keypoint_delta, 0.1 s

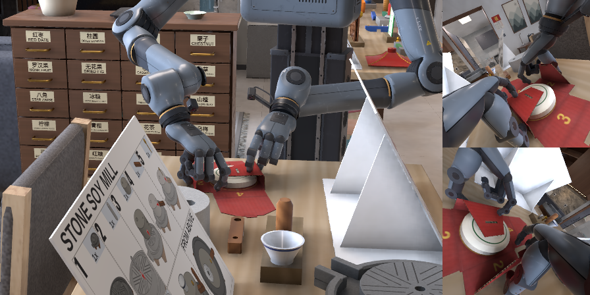R -34 545 1415, 1 99 -13, 72 -9 -69, 36, tips 17 10 113, 27 83 115, 6 44 75, -13 40 67. L 81 531 1479, -26 94 -21, 19 27 94, 37, tips 17 -10 114, 27 -83 115, 6 -44 75, -13 -40 67. Base. Camera 555, 0 31 95, 100 -1 0

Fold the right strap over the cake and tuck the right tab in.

R506503501497501504504500497t500500501i499500500m500500500r500500500 L500504499501499497502502505t500500500i500501501m500500500r500500500 B500500500
